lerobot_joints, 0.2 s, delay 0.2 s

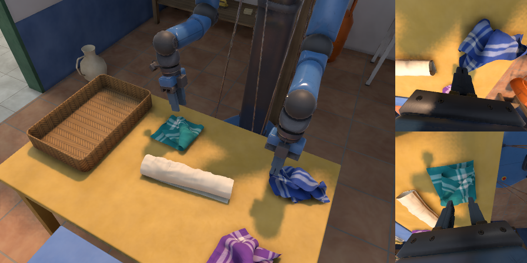R joints -4 5 100 14 -97 -84, 484 -136 114, 10 25 -96, -100 1 -10, 34. L joints 5 16 83 1 -88 -5, 583 255 108, 21 0 -98, 0 100 0, 2. Torso joints 763. Base. Camera 1155 291 810, -61 -32 -72, -48 88 2
{"right_j1.pos": -3.6, "right_j2.pos": 4.5, "right_j3.pos": 99.6, "right_j4.pos": 14.2, "right_j5.pos": -97.2, "right_j6.pos": -83.9, "right_grip.pos": 36, "left_j1.pos": 5.0, "left_j2.pos": 16.4, "left_j3.pos": 83.3, "left_j4.pos": 1.3, "left_j5.pos": -87.7, "left_j6.pos": -4.7, "left_grip.pos": 2, "t1.pos": 762.6, "forward.pos": 0.0, "left.pos": 0.0, "turn_left.pos": 0.0}

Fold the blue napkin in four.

{"right_j1.pos": -2.4, "right_j2.pos": 0.3, "right_j3.pos": 105.6, "right_j4.pos": 21.8, "right_j5.pos": -94.4, "right_j6.pos": -77.9, "right_grip.pos": 41, "left_j1.pos": 4.7, "left_j2.pos": 12.6, "left_j3.pos": 96.1, "left_j4.pos": 1.7, "left_j5.pos": -90.5, "left_j6.pos": -4.2, "left_grip.pos": 0, "t1.pos": 762.6, "forward.pos": 0.2, "left.pos": 0.0, "turn_left.pos": 0.0}
